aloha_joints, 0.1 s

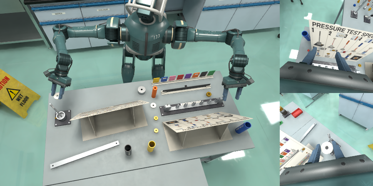R joints 117 85 -101 109 -115 73 49, 502 -488 243, 65 -27 -71, -39 -92 -1, 38. L joints 140 76 -117 96 -91 81 28, 497 465 294, 53 8 -84, 17 -99 1, 62. Torso joints 282. Base. Camera 974 -37 1170, -48 1 -88, -3 100 3
[2.443, 1.325, -2.047, 1.680, -1.591, 1.418, 0.491, 0.56, 2.039, 1.479, -1.762, 1.901, -2.013, 1.274, 0.851, 0.35, 0.282, 0.000, 0.000, 0.000]

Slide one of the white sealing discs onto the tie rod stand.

[2.431, 1.274, -2.076, 1.449, -1.530, 1.356, 0.281, 0.56, 2.041, 1.462, -1.754, 1.844, -2.021, 1.280, 0.832, 0.00, 0.282, 0.000, 0.000, 0.000]
